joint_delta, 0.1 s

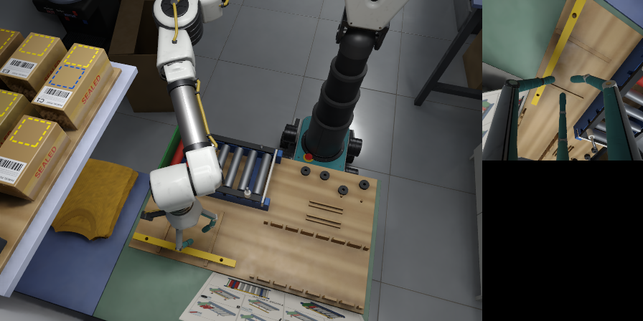R joints 80 39 -98 69 88 -74 -145, 676 -328 863, -2 1 -100, -100 6 2, 38, tips 0 -25 199, 22 13 200, -22 13 199. Torso joints 431. Base. Camera 921 -117 1765, -47 -14 -87, -26 96 -2

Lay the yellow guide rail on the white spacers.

R476447509366503522391500t500501500i500500500m500500500 B500500500
